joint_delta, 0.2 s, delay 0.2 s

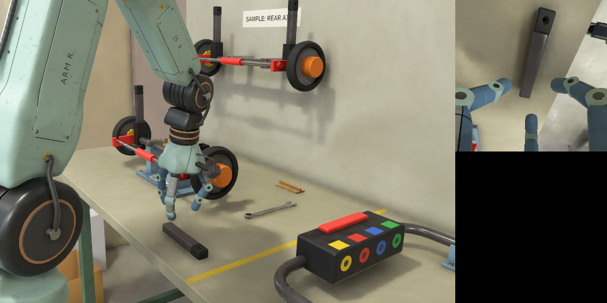R joints -26 1 128 6 38 -142, 295 186 82, -1 16 -99, -95 29 6, 58, tips 0 -37 147, 32 18 147, -32 19 146. Torso joints 157. Base. Camera -113 -547 422, 57 78 -25, 81 -58 2

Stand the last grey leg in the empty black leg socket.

R522515532373479419499t500500500i500500500m500500500 B500500500
